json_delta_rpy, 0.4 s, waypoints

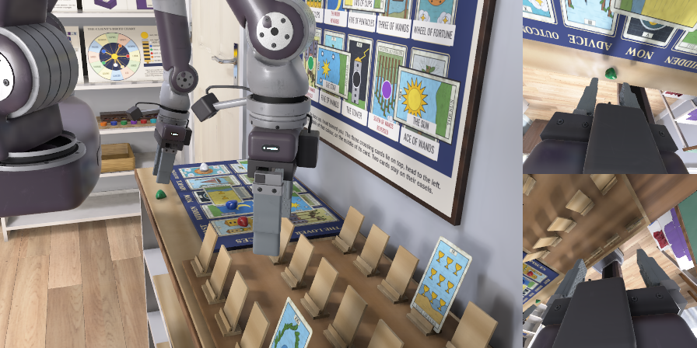R 324 -365 211, -1 0 -100, -49 -87 0, 94. L 294 246 66, -22 0 -97, -1 -100 0, 42. Base. Camera 109 -901 481, 33 88 -34, 94 -34 2

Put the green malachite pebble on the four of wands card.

{"right": {"position": {"x": 0.1, "y": 0.1, "z": 0.0}}, "left": {"position": {"x": -8.1, "y": -1.2, "z": -40.2}, "rotation": {"roll": -0.2, "pitch": -0.1, "yaw": -0.3}}, "base": {"forward": 0.2, "left": 0.0, "turn_left": 0.0}}
